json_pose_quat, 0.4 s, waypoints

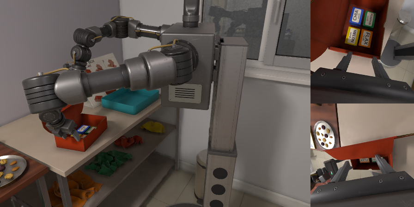R 595 1 210, 16 29 -94, -3 -95 -30, 76. L 546 154 78, -3 -49 -87, -100 7 0, 60. Base. Camera -32 982 649, 20 -89 -40, -98 -22 -1
{"right": {"position": [0.595, 0.001, 0.210], "rotation": [0.151, -0.985, 0.027, -0.076], "gripper": 0.076}, "left": {"position": [0.546, 0.154, 0.078], "rotation": [0.185, 0.661, -0.706, 0.174], "gripper": 0.060}, "base": [0.000, 0.000, 0.000]}

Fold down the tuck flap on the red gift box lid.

{"right": {"position": [0.543, -0.041, 0.210], "rotation": [0.150, -0.953, -0.246, -0.092], "gripper": 0.039}, "left": {"position": [0.550, 0.159, 0.098], "rotation": [0.181, 0.663, -0.707, 0.167], "gripper": 0.030}}
